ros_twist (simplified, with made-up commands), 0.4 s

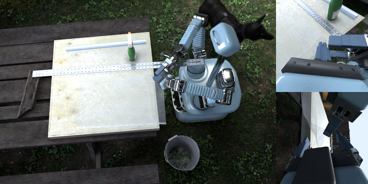R 428 107 858, 74 63 -22, 16 14 98, 94. L 451 137 874, 60 -56 -57, -73 -68 -10, 2. Camera 550 877 2429, 1 -39 -92, -100 8 -5

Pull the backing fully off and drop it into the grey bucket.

right_twist: {linear: {x: 0.000, y: 0.000, z: -0.001}, angular: {x: 0.00, y: 0.00, z: 0.00}}
right_gripper: {position: 0.094}
left_twist: {linear: {x: 0.032, y: 0.026, z: 0.009}, angular: {x: -0.14, y: 0.15, z: 0.18}}
left_gripper: {position: 0.004}
